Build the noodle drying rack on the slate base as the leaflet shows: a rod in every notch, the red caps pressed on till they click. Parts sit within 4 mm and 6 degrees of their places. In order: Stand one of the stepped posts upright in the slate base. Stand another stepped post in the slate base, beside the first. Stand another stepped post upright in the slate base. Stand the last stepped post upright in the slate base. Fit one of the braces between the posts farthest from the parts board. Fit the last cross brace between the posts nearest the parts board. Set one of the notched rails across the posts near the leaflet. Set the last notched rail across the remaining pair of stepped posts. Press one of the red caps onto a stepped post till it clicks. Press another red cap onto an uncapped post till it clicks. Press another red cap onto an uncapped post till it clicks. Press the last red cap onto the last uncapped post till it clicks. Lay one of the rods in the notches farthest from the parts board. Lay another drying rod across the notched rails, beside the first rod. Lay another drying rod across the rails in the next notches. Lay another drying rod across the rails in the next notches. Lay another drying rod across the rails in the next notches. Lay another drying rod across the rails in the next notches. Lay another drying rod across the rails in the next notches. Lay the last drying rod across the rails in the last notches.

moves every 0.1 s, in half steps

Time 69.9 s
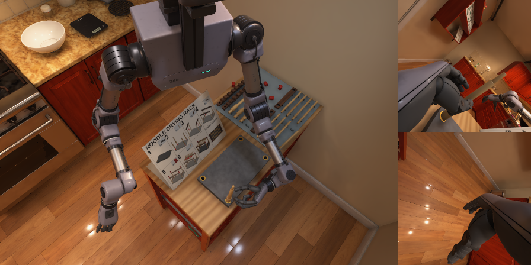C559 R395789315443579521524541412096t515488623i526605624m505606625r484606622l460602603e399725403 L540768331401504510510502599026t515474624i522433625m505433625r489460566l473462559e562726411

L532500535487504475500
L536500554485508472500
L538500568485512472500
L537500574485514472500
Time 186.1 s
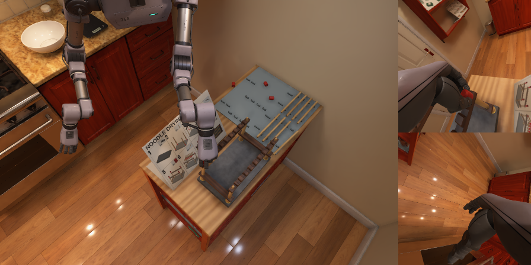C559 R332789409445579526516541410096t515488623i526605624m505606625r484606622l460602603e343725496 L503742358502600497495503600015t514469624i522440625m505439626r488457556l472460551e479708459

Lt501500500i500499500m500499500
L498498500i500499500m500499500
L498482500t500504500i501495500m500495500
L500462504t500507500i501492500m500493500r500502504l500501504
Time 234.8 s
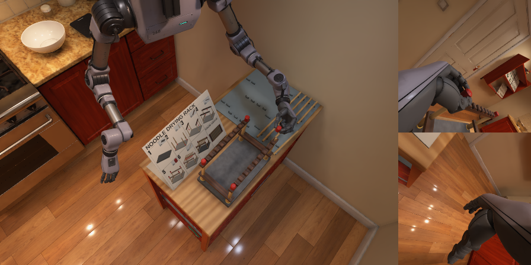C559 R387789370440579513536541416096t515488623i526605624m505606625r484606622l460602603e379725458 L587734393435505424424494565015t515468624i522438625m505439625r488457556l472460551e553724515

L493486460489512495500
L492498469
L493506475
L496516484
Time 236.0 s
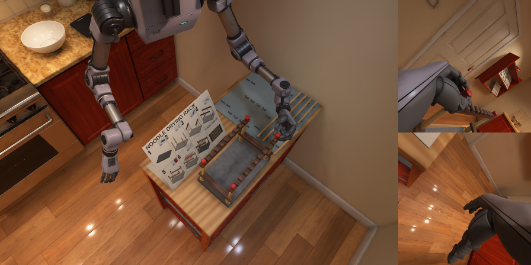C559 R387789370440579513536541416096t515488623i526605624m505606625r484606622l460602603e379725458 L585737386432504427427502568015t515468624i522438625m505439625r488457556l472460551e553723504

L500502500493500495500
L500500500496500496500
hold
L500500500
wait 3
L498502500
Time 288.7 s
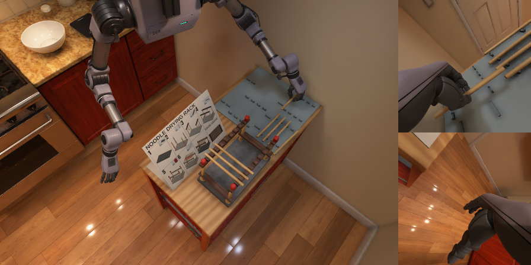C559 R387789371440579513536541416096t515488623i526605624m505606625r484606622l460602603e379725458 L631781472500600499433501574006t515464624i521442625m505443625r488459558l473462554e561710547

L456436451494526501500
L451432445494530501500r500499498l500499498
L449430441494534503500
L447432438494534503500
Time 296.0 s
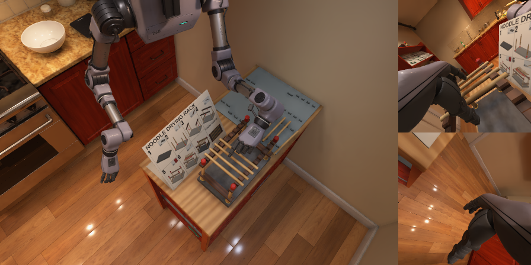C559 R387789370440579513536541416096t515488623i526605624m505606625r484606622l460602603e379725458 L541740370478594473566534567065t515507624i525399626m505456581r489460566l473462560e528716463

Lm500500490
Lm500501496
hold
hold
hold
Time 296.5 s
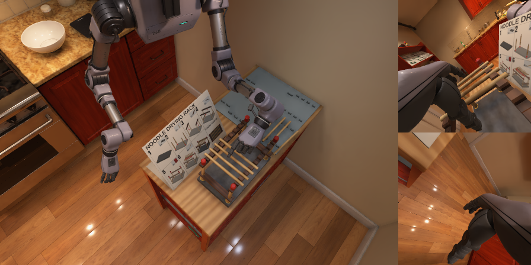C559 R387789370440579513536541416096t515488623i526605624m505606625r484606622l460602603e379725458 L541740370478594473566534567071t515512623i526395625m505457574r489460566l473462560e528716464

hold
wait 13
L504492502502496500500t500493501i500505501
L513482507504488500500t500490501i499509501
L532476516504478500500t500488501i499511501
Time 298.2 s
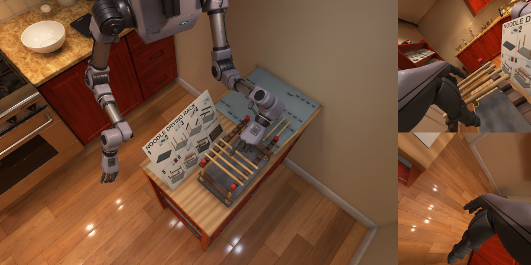C559 R387789370440579513536541416096t515488623i526605624m505606625r484606622l460602603e379725458 L543737371480594474561533572060t515504624i525402626m505457574r489460566l473462560e528717464

L552474528506472501500t500489499i499511500
L567480537508468501500t500489493i499510495
L573486540508466499500t500489488i499511490
L577490541508464499500t500489486i500510487
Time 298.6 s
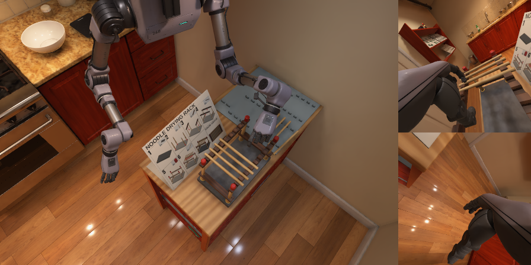C559 R387789370440579513536541416096t515488623i526605624m505606625r484606622l460602603e379725458 L557733378486596475544529585040t516491618i524415621m505457574r489460566l473462560e533720471

L577496541508464501500t500490490i500509488
L577502543508464501500t500489495i499509493
L577508543508464499500t500489498i499510497
L575512542508464499500t500490500i499510500
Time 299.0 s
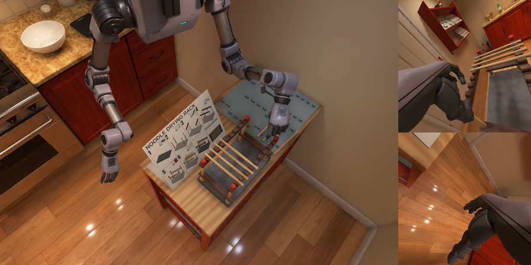C559 R387789371440579513536541416096t515488623i526605624m505606625r484606622l460602603e379725458 L576734389493597478515523596019t516477608i523429610m505457574r489460566l473462560e541723481

L573518540508464499500t500497500
L571524540506464499500t500497500i500505500
L569530538506464499500t500502500i500501499
L567538537508464501500t500500499i499505498m500500498r500500499l500500499
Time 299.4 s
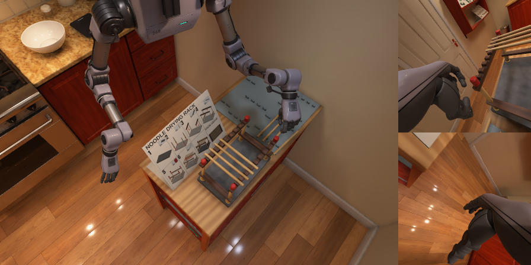C559 R387789371440579513536541416096t515488623i526605624m505606625r484606622l460602603e379725458 L592740397498598482488518598013t516474609i523435609m505457574r489460566l473462560e546724490

L562542533508466501500t500502500i500502500m500499500r500500501l500501500
L558548532506464501500t500498500
L552554530506464501500t500498500i500501500m500500501r500500501
L547564527508464501500t501493498i500505498m500500498r500499498l500499498
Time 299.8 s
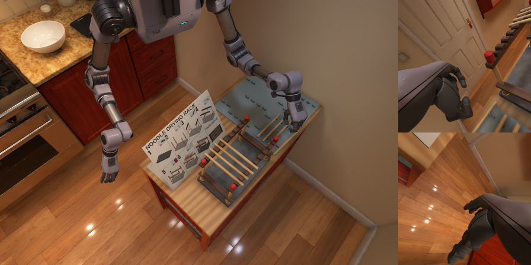C559 R387789371440579513536541416096t515488623i526605624m505606625r484606622l460602603e379725458 L605751405500599487461512591011t516473608i522438609m505456574r489460567l473463559e548724495

L543566521508464501500t500498500i500499500m500501500r500500499l500499500
L536572518508464501500t500498500i500501500
L530578515508464501500i500497501r500500501l500500501
L523582511508464501500i500499501
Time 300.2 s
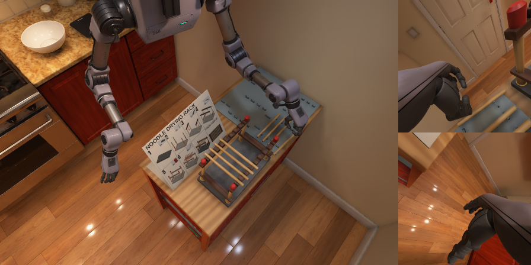C559 R387789371440579513536541416096t515488623i526605624m505606625r484606622l460602603e379725458 L613767409500600493438506578007t516470608i522438609m505457574r489460566l473462559e546725493

L519582506508464501500
L514582502508466501500
L508576501508468501500
L504556500506476499500
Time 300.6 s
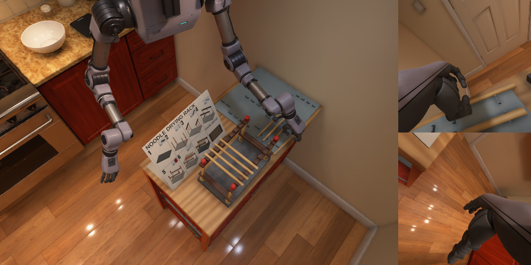C559 R387789370440579513536541416096t515488623i526605624m505606625r484606622l460602603e379725458 L616784410500600499420500560008t516470608i522437610m505457574r489460566l473462559e544723486

L500540498504484500500
L500534498
L500530498
L498520500
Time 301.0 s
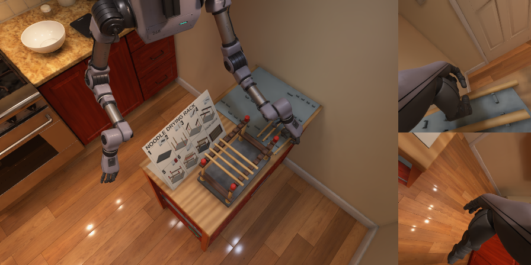C559 R387789370440579513536541416096t515488623i526605624m505606625r484606622l460602603e379725458 L617791410500600500417500556008t516470608i522437610m505457574r489460566l473462559e544722482

hold
hold
hold
L500514498
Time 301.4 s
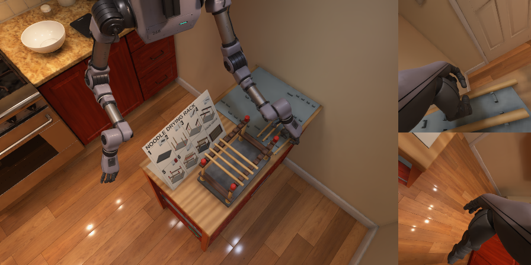C559 R387789370440579513536541416096t515488623i526605624m505606625r484606622l460602603e379725458 L616791410500600500417500556008t516470608i522437610m505457574r489460566l473462559e543722482

L500530498500498500500
L500534500
L500526500
L500516500
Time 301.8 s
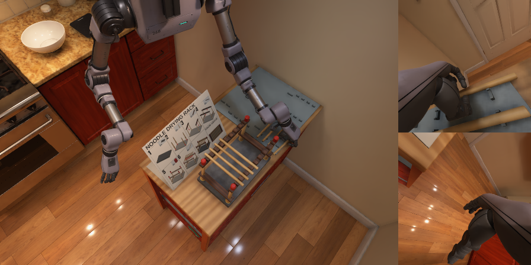C559 R387789370440579513536541416096t515488623i526605624m505606625r484606622l460602603e379725458 L616798410500600500417500556008t516470608i522437610m505457574r489460566l473462559e544720478

hold
L500500500
hold
Lt500498500i500502500
Lt500495501i500505500
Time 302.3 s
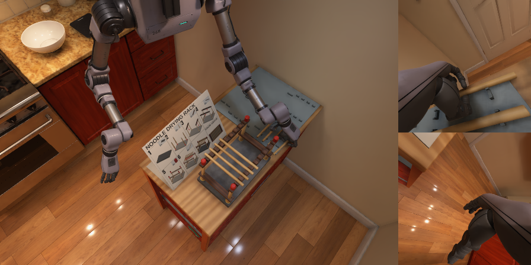C559 R387789370440579513536541416096t515488623i526605624m505606625r484606622l460602603e379725458 L616798410500600500417500556007t516469608i522438610m505457574r489460566l473462559e544720478

hold
Lt500496500i500505500
Lt500497500i500505500
Lt499500500i500505500
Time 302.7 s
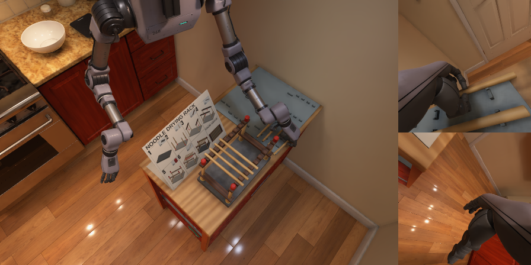C559 R387789370440579513536541416096t515488623i526605624m505606625r484606622l460602603e379725458 L616798410500600500417500556000t516465609i522443610m505457574r489460566l473462559e544720478

Lt500501499i500502499
Lt501497497i500503497m500500498r500500498l500500498
L500498500t501494496i500504496m500500497r500500497
L500482500t501495497m500500497l500500497
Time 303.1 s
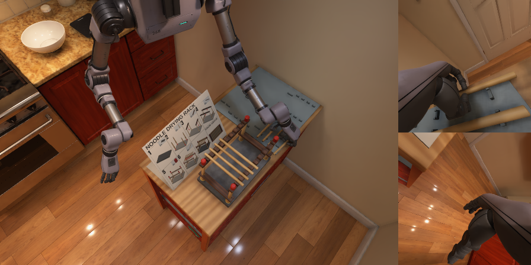C559 R387789370440579513536541416096t515488623i526605624m505606625r484606622l460602603e379725458 L616798410500600500417500556000t516465608i522444609m505457572r489460564l473462558e544720478

L500466500498502500500t501494498i500506497m500500497r500500497
L498462502498506500500m500500497r500500497l500500498
L496458502498510500500m500500497l500500498
L491440507496518500500m500500497r500500497l500500498
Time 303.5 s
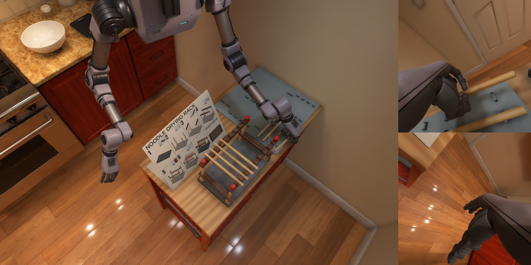C559 R387789370440579513536541416096t515488623i526605624m505606625r484606622l460602603e379725458 L616788410500600498420501561000t516465608i522444610m505457568r489460561l473462555e543723484

L483420512492528501500
L474406517490534503500m500500497r500499497l500499498
L466398516488536503500
L459398513488536503500
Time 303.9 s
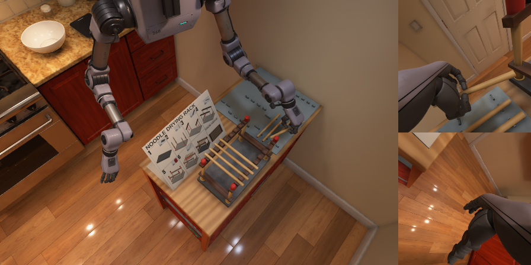C559 R387789370440579513536541416096t515488623i526605624m505606625r484606622l460602603e379725458 L609767413498600491438506578000t516465608i522444610m505457565r488459558l473461553e544727498

L453400507488536503500m500499498r500499498l500499498
L446404500486536504500
L443412494486536504500
L438418485488538503500
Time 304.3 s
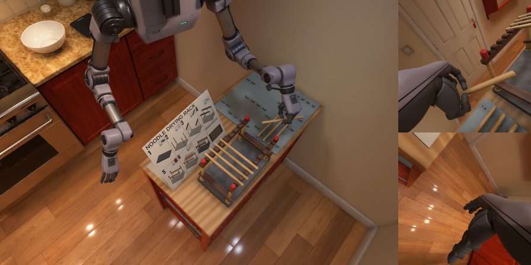C559 R387789371440579513536541416096t515488623i526605624m505606625r484606622l460602603e379725458 L597747413494598482461514591000t516465608i522444610m505456564r488458556l472460551e547727507

L435426477490538503500
L432440468490536501500
L427450460490538501500
L424462450490538501500
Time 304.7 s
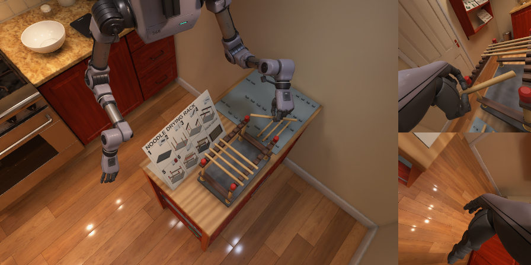C559 R387789371440579513536541416096t515488623i526605624m505606625r484606622l460602603e379725458 L581734405488597478488521597000t516465608i522444610m505456564r488458556l472460551e546726503

L423472440490538499500
L420486433492538499500
L422496431492536499500
L421508427492536499500
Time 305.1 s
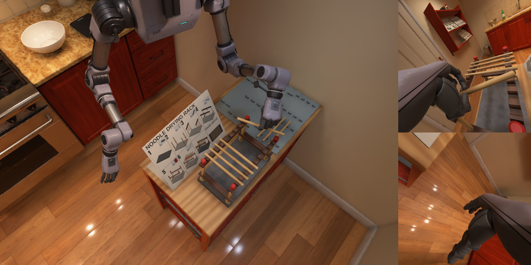C559 R387789370440579513536541416096t515488623i526605624m505606625r484606622l460602603e379725458 L563732391483595475516527595000t516465608i522444610m505456564r488458556l472460551e536726486

L423518426494536499500
L429526428492536499500
L440530436492532499500
L459528456494526499500
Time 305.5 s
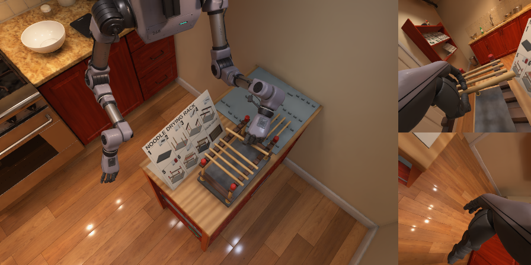C559 R387789370440579513536541416096t515488623i526605624m505606625r484606622l460602603e379725458 L548738376478594476540532586000t516465608i522444610m505456564r488458556l472460551e528722472

L479522476496516500500
L495524493498508500500
L500524500
L500516502
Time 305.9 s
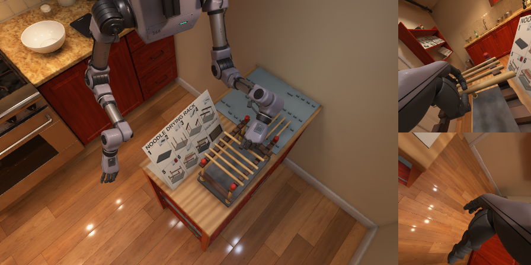C559 R387789370440579513536541416096t515488623i526605624m505606625r484606622l460602603e379725458 L547742374477594476545533583000t516465608i522444610m505456564r488458556l472460551e528721470

hold
hold
hold
L500506498498500500500
L500512498498502500500
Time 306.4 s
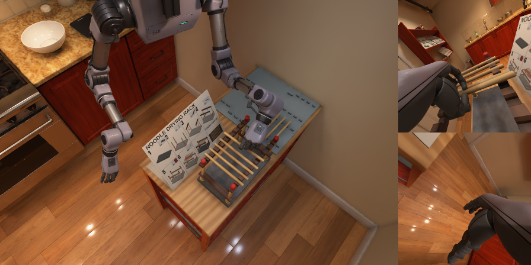C559 R387789370440579513536541416096t515488623i526605624m505606625r484606622l460602603e379725458 L547743374476594475545533583000t516465608i522444610m505456564r488458556l472460551e528721470

L500520500
L502524500
L500518500
hold
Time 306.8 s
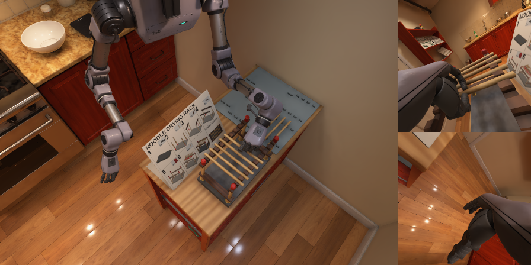C559 R387789370440579513536541416096t515488623i526605624m505606625r484606622l460602603e379725458 L547747374476594475545534583000t516465608i522444610m505456564r488458556l472460551e528721471

hold
Lt500495499m500499499r500499500l500499500
hold
hold
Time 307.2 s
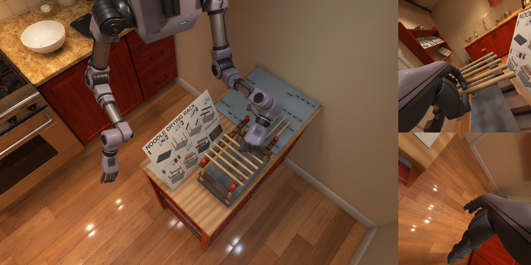C559 R387789370440579513536541416096t515488623i526605624m505606625r484606622l460602603e379725458 L547747374476594475545534583000t516465608i522444610m505455563r488457556l472460551e528721471

L500502500t501498499i500503498
Lt500500499i500501500m500501501r500501500l500501500
Lt500501500i500499500
Lt500501500
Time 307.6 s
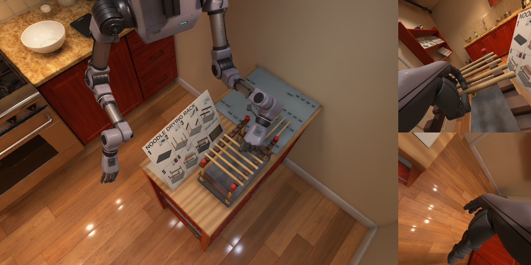C559 R387789370440579513536541416096t515488623i526605624m505606625r484606622l460602603e379725458 L547747374476594475545534583001t516466608i522443610m505456563r488458556l472460551e528721471

Lt500501500i500498500
Lt500502500
Lt500506501i500494500
Lt500505500i501494500m500501505r500501505l500501504
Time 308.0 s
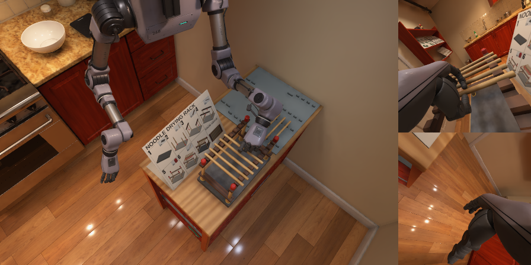C559 R387789370440579513536541416096t515488623i526605624m505606625r484606622l460602603e379725458 L547748374476594475545533583006t516469608i522440610m505456564r488458556l472460551e528721471

Lt500503500m500500506r500502506l501502505
Li500498500m500500506r500502508l501502506
L500492500m500500506l500501505
L500482500r500500504
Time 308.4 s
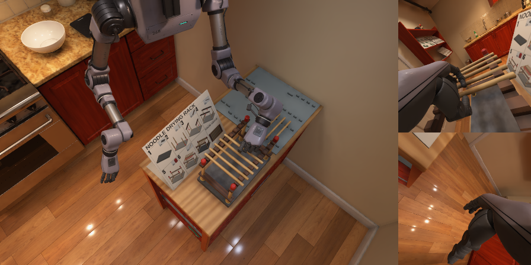C559 R387789371440579513536541416096t515488623i526605624m505606625r484606622l460602603e379725458 L547746374476594475545533583009t516471608i522436610m505457572r489460564l473463558e528721471

L500474500m500500503
L500474500m500500502
L500482500
hold
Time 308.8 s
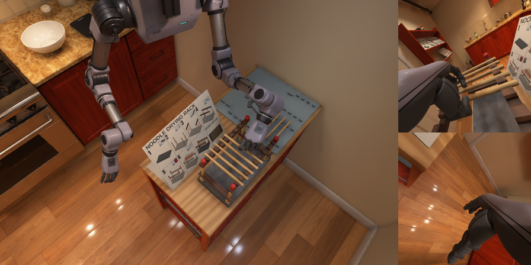C559 R387789370440579513536541416096t515488623i526605624m505606625r484606622l460602603e379725458 L547742374476594475545534583009t516471608i522436610m505457574r489460566l473462559e528721470

L500496498
hold
L500500500
Lt500500501i500499502
Lt499506508i501491510m500499511
